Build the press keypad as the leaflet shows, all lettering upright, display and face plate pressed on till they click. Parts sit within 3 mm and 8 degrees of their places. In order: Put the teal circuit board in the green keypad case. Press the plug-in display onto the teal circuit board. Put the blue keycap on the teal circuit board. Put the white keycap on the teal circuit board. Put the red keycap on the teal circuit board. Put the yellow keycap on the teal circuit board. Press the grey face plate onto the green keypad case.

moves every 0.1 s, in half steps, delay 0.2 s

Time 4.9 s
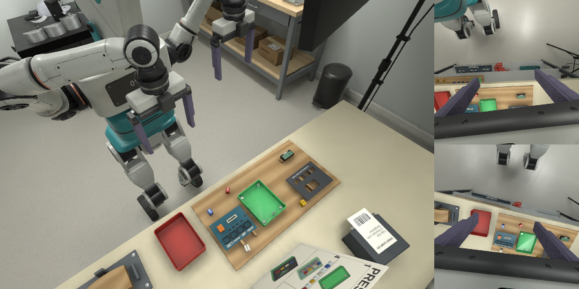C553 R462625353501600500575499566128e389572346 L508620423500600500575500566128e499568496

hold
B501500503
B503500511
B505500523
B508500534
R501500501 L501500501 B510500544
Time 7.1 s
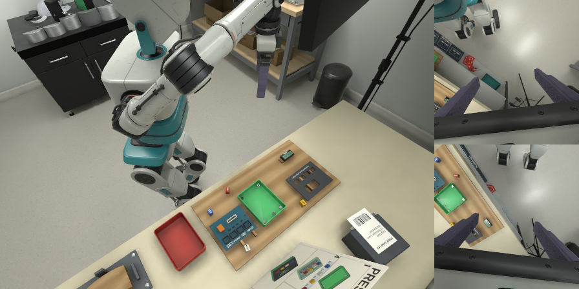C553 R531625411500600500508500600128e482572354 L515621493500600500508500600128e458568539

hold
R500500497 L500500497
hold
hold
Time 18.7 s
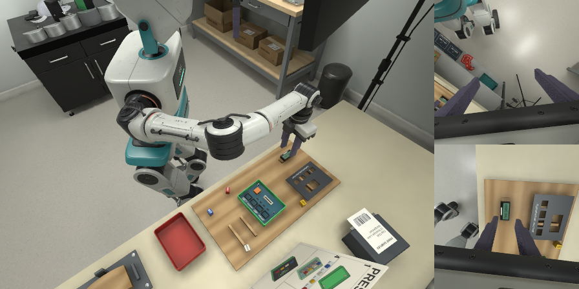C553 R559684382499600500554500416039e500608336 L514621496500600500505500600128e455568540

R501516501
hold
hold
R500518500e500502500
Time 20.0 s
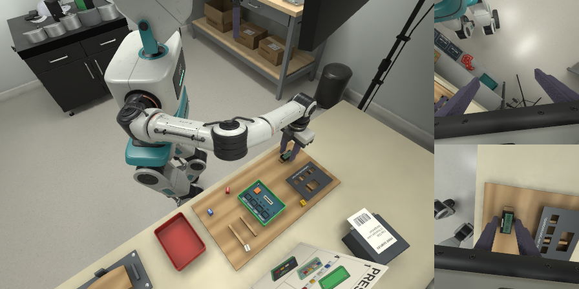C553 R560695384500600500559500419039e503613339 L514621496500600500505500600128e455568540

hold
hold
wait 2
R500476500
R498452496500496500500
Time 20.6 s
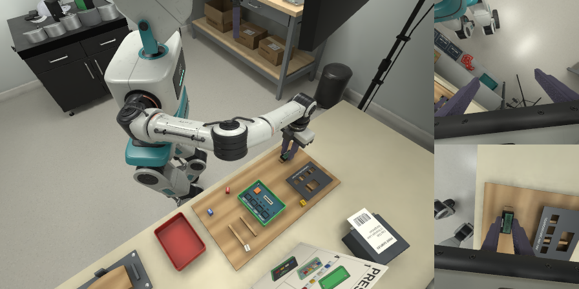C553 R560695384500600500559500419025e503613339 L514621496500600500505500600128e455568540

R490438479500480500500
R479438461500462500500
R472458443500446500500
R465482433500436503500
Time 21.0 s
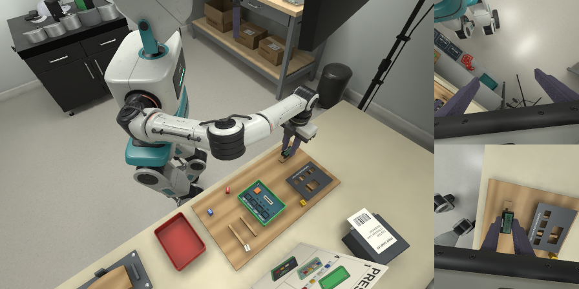C553 R559685381500600500567500426026e501609337 L514621496500600500505500600128e455568540

R464496430500434503500
R464500430499434501500
R463502429499432501500
R463500429499432501500
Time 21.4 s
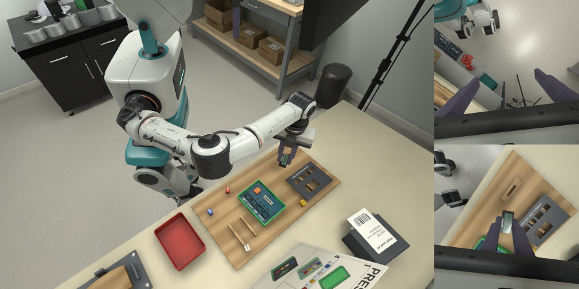C553 R551681367500600500594500465025e492608324 L514621496500600500505500600128e455568540

R463500432500432503500e451508453
R463500432500432503500e450506457
R466502431499434501500e450510460
R466506434500438500500e450514463
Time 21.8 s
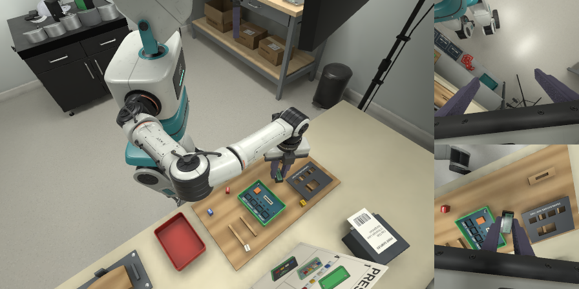C553 R543681352500600500599500516025e481610312 L514621496500600500505500600128e455568540

R472516445499448501500
R478528459499460501500
R488532478499476501500
R497528492
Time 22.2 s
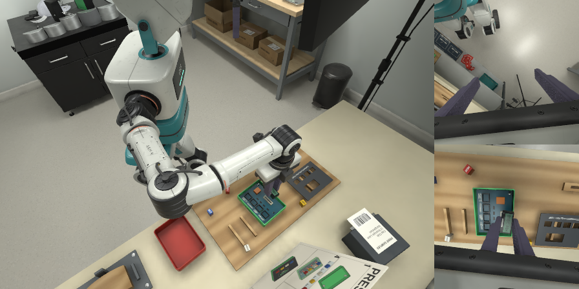C553 R536684339500600500583500555025e470613305 L514621496500600500505500600128e455568540

R500516497
R500506500500500500500
hold
hold
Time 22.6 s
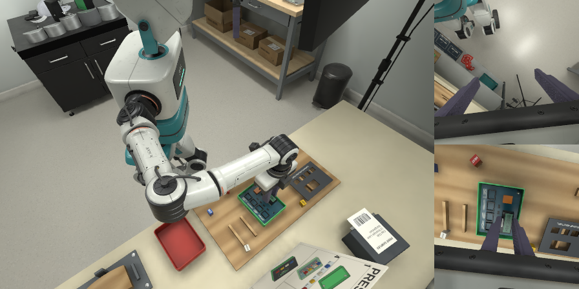C553 R535689337500600500579500561025e469616303 L514621496500600500505500600128e455568540

hold
R500500500499500499500
R499502501
R499506501500500497500
R500510500
R501510499500500500500
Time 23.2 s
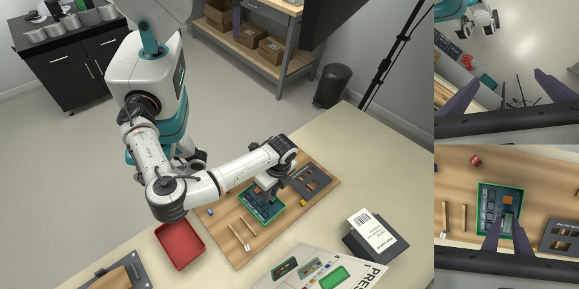C553 R535689337501600499579500561025e469616303 L514621496500600500505500600128e455568540

R500510500
R500510500
R500508500
hold
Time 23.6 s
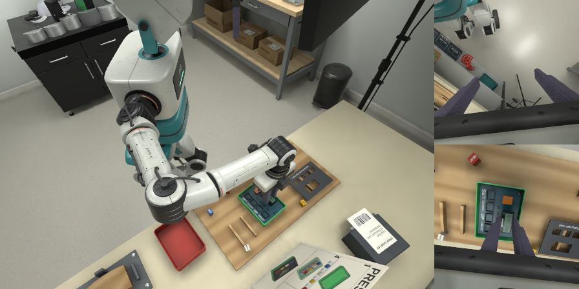C553 R535691337501600499579500561025e468617303 L514621496500600500505500600128e455568540

hold
R500506500
R500512500
R500516500
R500520500
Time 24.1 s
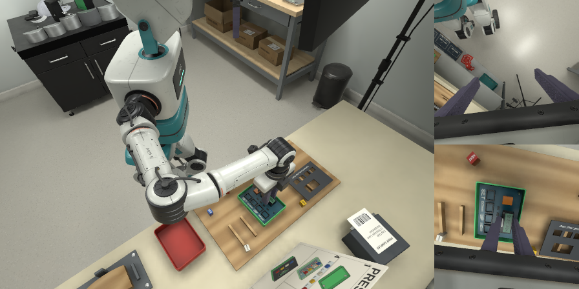C553 R535692337501600499579500561025e469617303 L514621496500600500505500600128e455568540

R500526500
R499530499
hold
hold
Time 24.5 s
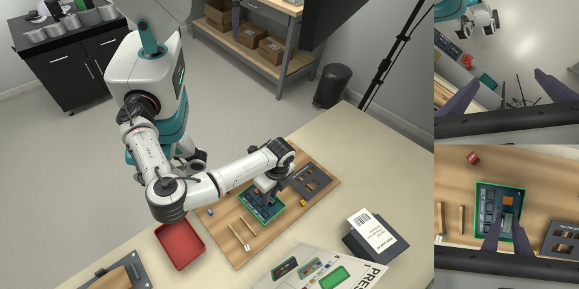C553 R535692337501600499579500561025e469617303 L514621496500600500505500600128e455568540

hold
R499516501
R499504501501500501510
R499502501500500500507
hold
R500500500
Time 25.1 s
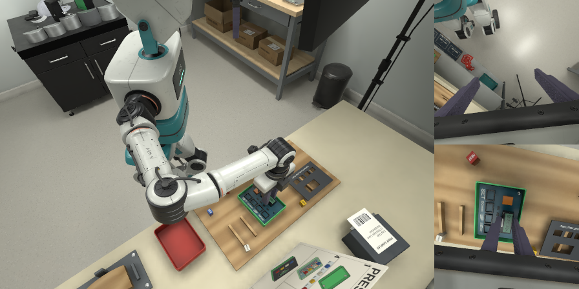C553 R535692337501600499579500561025e469617303 L514621496500600500505500600128e455568540

R500494500
R499474499
R489454497500500500494
R450448491501500501500
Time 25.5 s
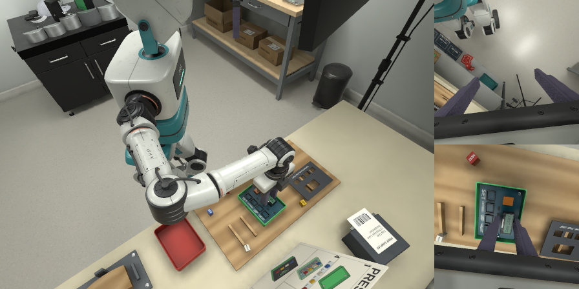C553 R535692337501600499579500561032e468617303 L514621496500600500505500600128e455568540

R410456481
R386474477
R376492476
R375502474500502503500
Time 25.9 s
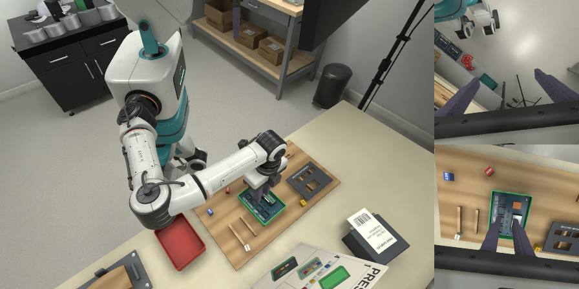C553 R525682335501600499579499561026e458617299 L514621496500600500505500600128e455568540

R375504474502502504500
R388514478
R411526484e408550509
R446534490
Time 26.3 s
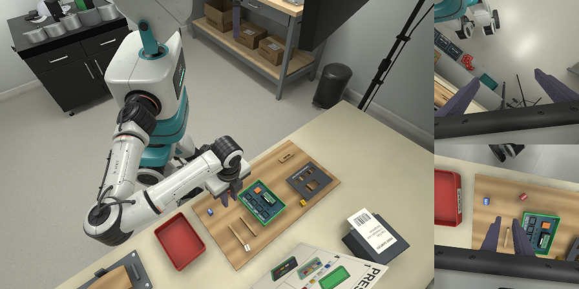C553 R498681330502600500580499561026e433626294 L514621496500600500505500600128e455568540

R477536495
R491524497
hold
R500502500
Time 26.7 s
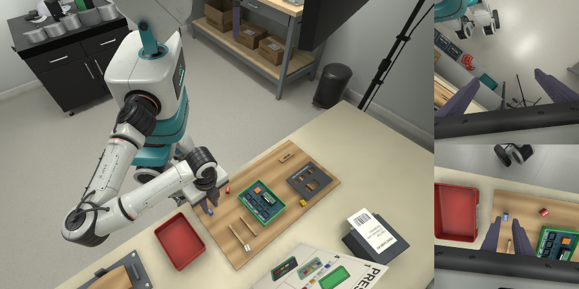C553 R485688327501600500580499561026e418634296 L514621496500600500505500600128e455568540

hold
R500504500
R500520500
R499536499500502500500
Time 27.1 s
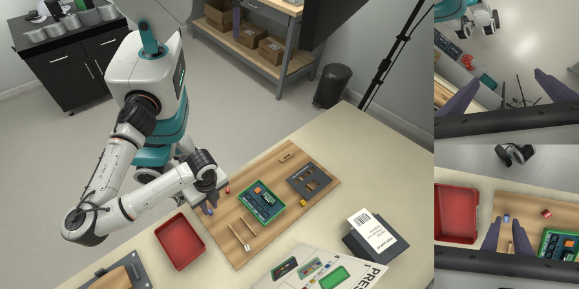C553 R485689327500600500580500561026e418634296 L514621496500600500505500600128e455568540

R499532499
R500518500
hold
R500502500
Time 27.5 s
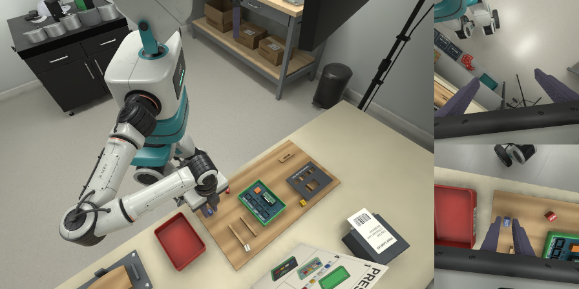C553 R485695327500600500580500560026e417634296 L514621496500600500505500600128e455568540

R500500500500500500481
R500500500
hold
hold
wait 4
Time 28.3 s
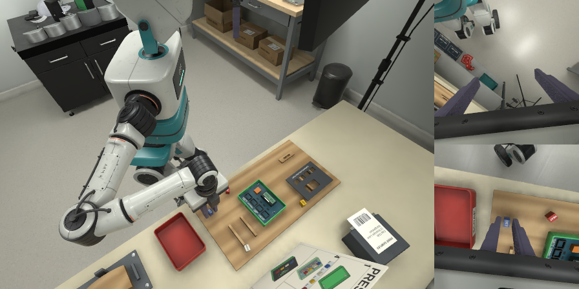C553 R485695327500600500580500560024e417634296 L514621496500600500505500600128e455568540

hold
hold
R501474501
R510448504
R541436517
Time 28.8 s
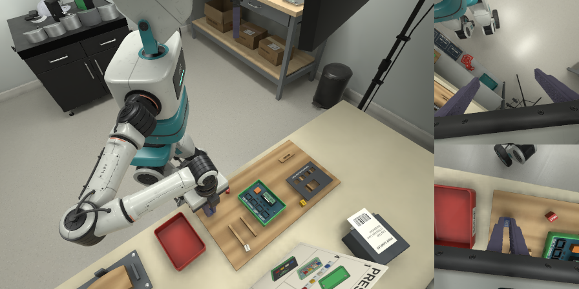C553 R485695327500600500580500560013e417634296 L514621496500600500505500600128e455568540

R576440531
R601462542500498500500
R613488547500496500500
R601506542e611452520
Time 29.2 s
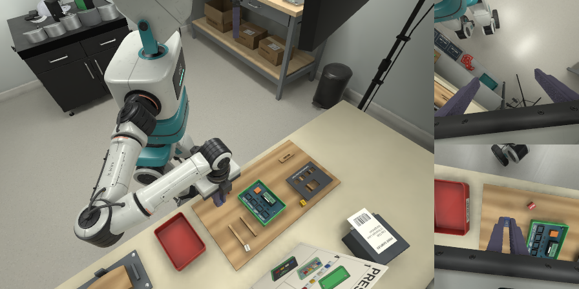C553 R496682332500600500580500560013e430628294 L514621496500600500505500600128e455568540

R583518535e580464521
R553524520
R524526509
R507518501
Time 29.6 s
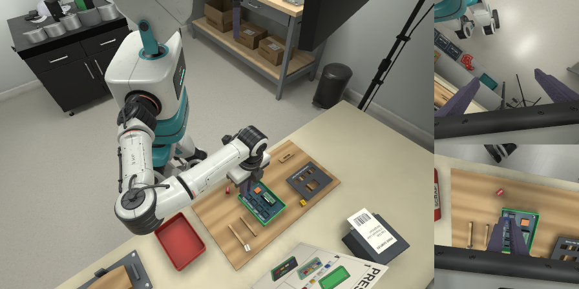C553 R517683340499600500579501561013e454617297 L514621496500600500505500600128e455568540

R501508499
hold
hold
hold
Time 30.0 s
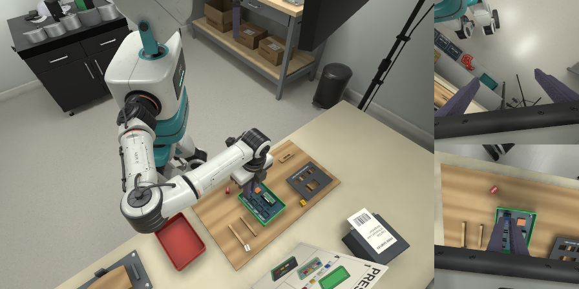C553 R518686341500600500579500561013e457617298 L514621496500600500505500600128e455568540

R500504500
R501510501
R501512501
R501510501
R500510500
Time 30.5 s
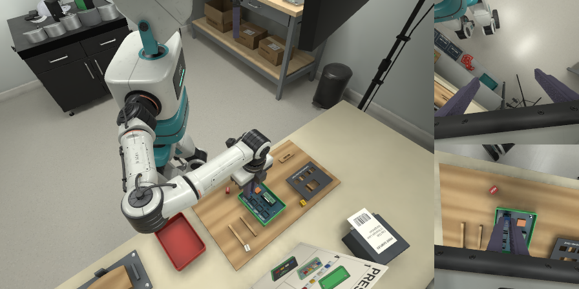C553 R518688341500600500579500561013e457617298 L514621496500600500505500600128e455568540

R500512500
R500512500
R500510500
R500510500
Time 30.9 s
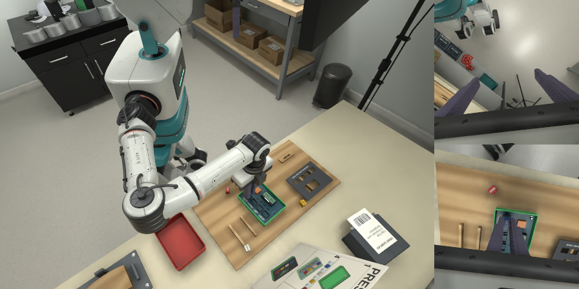C553 R519690341500600500579500561013e458618298 L514621496500600500505500600128e455568540

R500508500
hold
hold
R500500500
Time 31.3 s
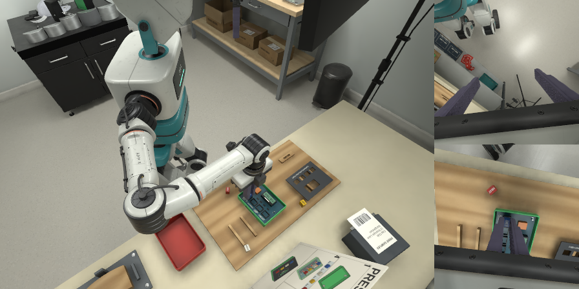C553 R519692341500600500579500561013e458618298 L514621496500600500505500600128e455568540

hold
R500500500500500500510
R500500500500500500507
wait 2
R500488500
R499466499
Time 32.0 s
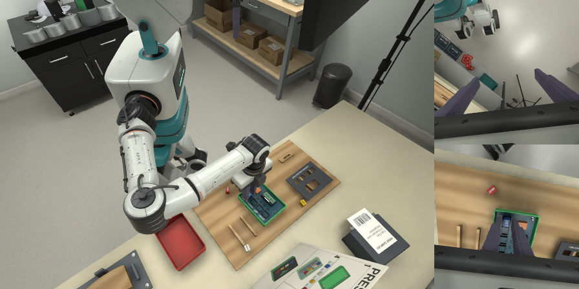C553 R519692341500600500579500561023e458618298 L514621496500600500505500600128e455568540

R498452476500504500506
R494452439500512500500
R492464410500518500500
R489484393500522500500
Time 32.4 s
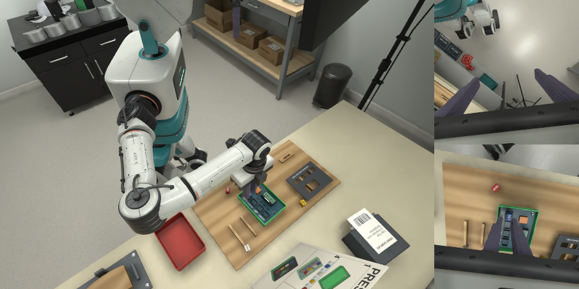C553 R518685337500600500581500559020e456618298 L514621496500600500505500600128e455568540

R488496389500524500500
R489502387499524501500
R491510397499520501500
R492522415497516500500
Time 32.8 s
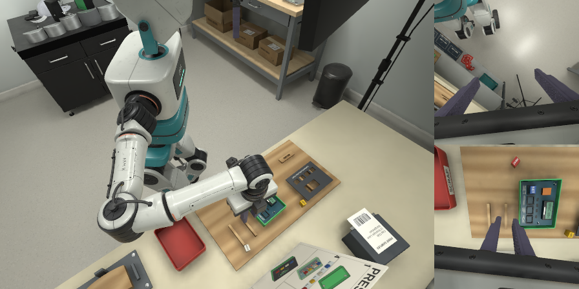C553 R515681314500600501589500545026e445622295 L514621496500600500505500600128e455568540

R493530441497512500500
R498534470
R500530489
R501514499499502499500
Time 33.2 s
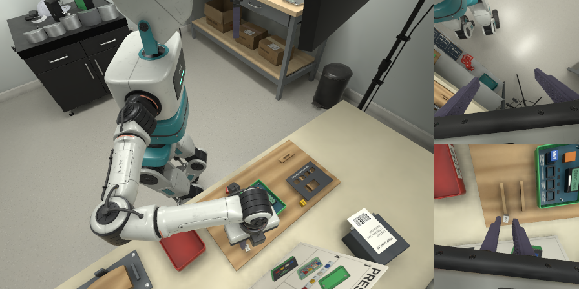C553 R514686298500600500594500535026e440624294 L514621496500600500505500600128e455568540

R500502500
R500498500500500500500
hold
R501500501
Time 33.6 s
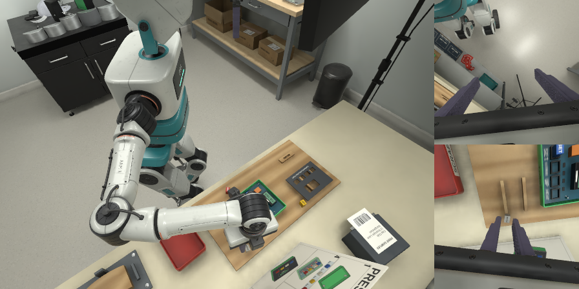C553 R514689297500600500594500534026e439625294 L514621496500600500505500600128e455568540

hold
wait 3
R501520501500498500500
R501538501500496500500
R500534500
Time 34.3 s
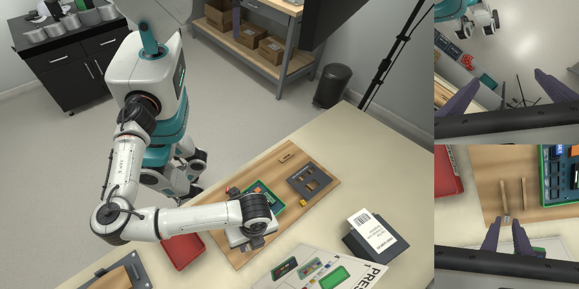C553 R514689297500600500594500534026e439625294 L514621496500600500505500600128e455568540

R500518500
R500508500
hold
hold
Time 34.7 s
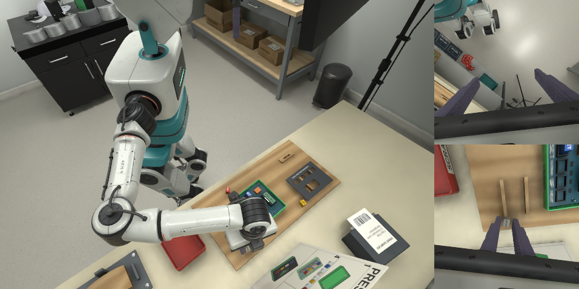C553 R514695297500600500593500536026e440625294 L514621496500600500505500600128e455568540

R500500500500500500481
hold
hold
hold
hold
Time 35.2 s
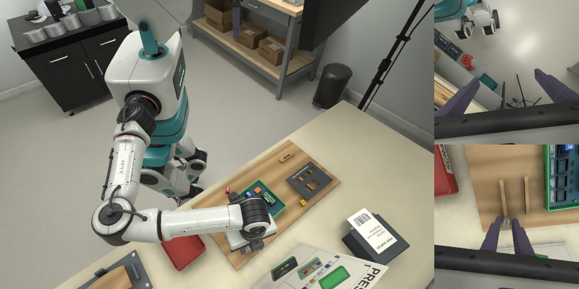C553 R514696297500600500593500536018e440625294 L514621496500600500505500600128e455568540

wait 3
R501474501
R502448504500506500500
R503436514500528500500
R505438524500554500500e511484503
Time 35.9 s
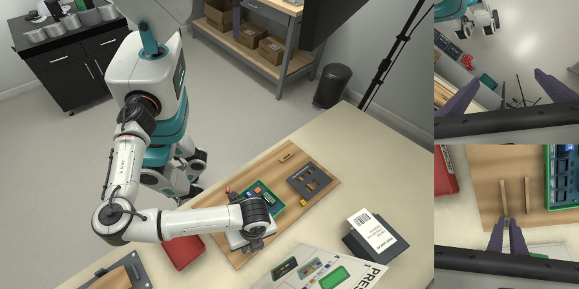C553 R514694297500600500593500536013e440625294 L514621496500600500505500600128e455568540

R506460534500572500500e513482504
R508486541500584500500
R509498542500588500500
R509500539500588500500
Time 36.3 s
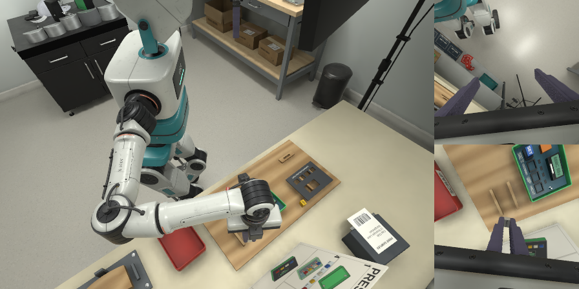C553 R515681302500600500600500500013e441622294 L514620496500600500505500600128e455567540

R508500541501588499500
R509502542501590499500
R509500542500590500500
R511500541500588500500e521484507
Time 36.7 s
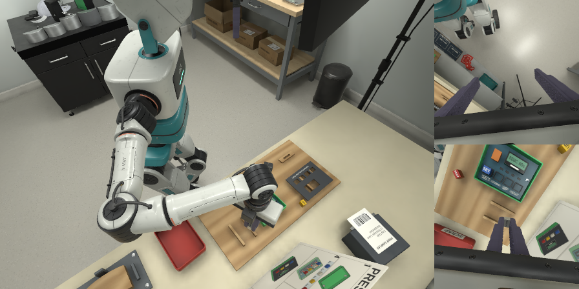C553 R517681311500600500579500439013e445621295 L514621496500600500505500600128e455567540

R509500539500588500500
R508498541501590499500
R508500541500590500500
R509500542500588500500
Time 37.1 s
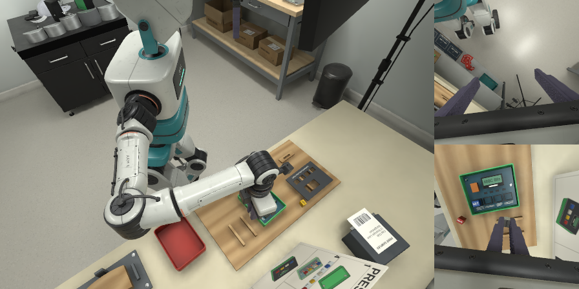C553 R519681320500600500523500403013e449619296 L514621496500600500505500600128e455568540

R509502542500588500500
R509504539499586499500
R508508532499574499500e520488508
R505514527500558500500
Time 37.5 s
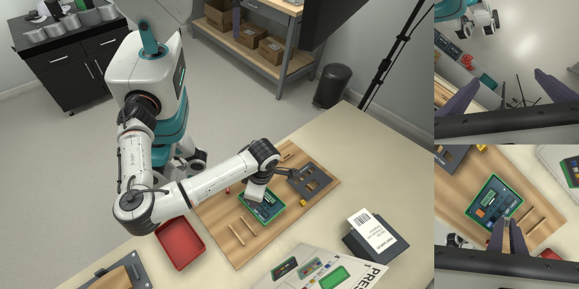C553 R521681329500600500458500409013e454617297 L514621496500600500505500600128e455568540

R503522517501536499500
R502526507501518499500
R501516501
hold
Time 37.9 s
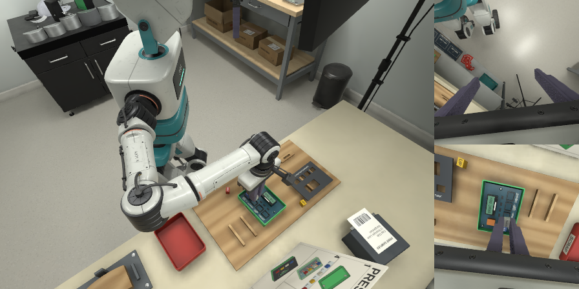C553 R523684335500600500423500436013e458616298 L514621496500600500505500600128e455568540

hold
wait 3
R499500499
hold
hold
